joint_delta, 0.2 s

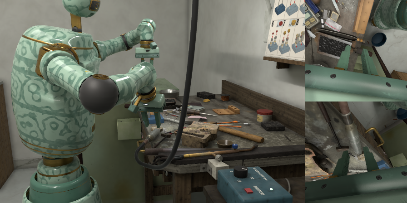R joints 86 58 -81 136 -127 81 163, 408 -133 58, 13 39 -91, -95 31 -1, 34. L joints 119 65 -82 132 -116 127 -57, 380 262 196, -1 1 -100, -99 -16 1, 26. Torso joints 217. Base. Camera 431 -1193 376, -2 98 -22, 100 1 -2

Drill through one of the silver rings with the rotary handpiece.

R474497486495469486509500 L500500500500500500500501 B500500500
